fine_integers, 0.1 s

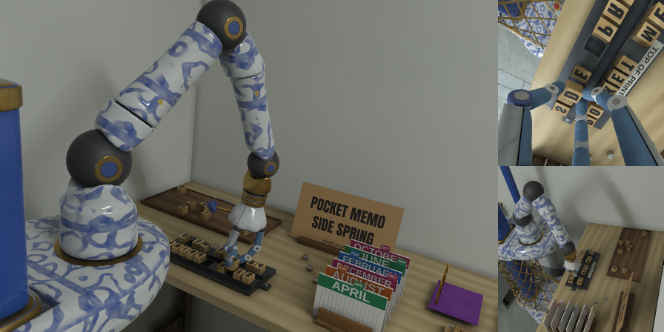R 385 -120 61, -7 13 -99, 100 -2 -7, 21, tips 0 -34 147, 10 5 148, -8 6 147. Base. Camera -483 -601 611, 84 46 -30, 51 -86 10
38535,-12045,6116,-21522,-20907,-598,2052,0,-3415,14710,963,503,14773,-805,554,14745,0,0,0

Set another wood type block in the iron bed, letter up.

38525,-11944,5644,-21544,-20838,-630,556,0,-2407,14456,982,-59,14626,-782,44,14614,14,-1,-1
